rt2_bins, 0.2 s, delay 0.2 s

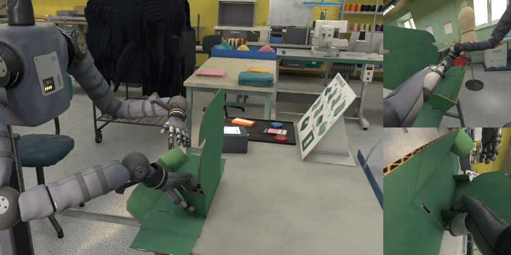R 568 -110 17, 63 -11 -77, 19 98 2, 0, tips 11 45 121, 16 57 126, 4 55 125, -12 53 121, -28 52 109. L 434 124 87, -22 -58 -79, -47 77 -44, 28, tips 56 -103 75, 26 -140 101, 4 -153 102, -18 -145 98, -39 -120 89. Base. Camera 712 -1015 591, -15 93 -34, 99 17 2

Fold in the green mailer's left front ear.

0 128 128 128 128 128 128 255 128 128 128 128 128 128 128 128 128 128 128 128 128 128 128 134 120 118 136 101 121 180 128 128 128 128 128 128 128 128 128 128 128 128 128 128 128 128 128 128
